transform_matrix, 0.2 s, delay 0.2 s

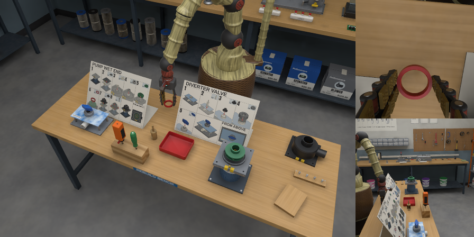R 247 -370 69, 0 -1 -100, 27 96 -1, 56. Base. Camera 1516 -243 1259, -69 -4 -72, -4 100 -2
matrix: -0.962 0.273 0.003 0.247 0.273 0.962 -0.007 -0.370 -0.005 -0.006 -1.000 0.069; gripper: 0.056
base: 0.000 0.000 0.000

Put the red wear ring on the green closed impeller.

matrix: -0.972 0.233 0.001 0.255 0.233 0.972 -0.004 -0.365 -0.002 -0.004 -1.000 0.176; gripper: 0.045
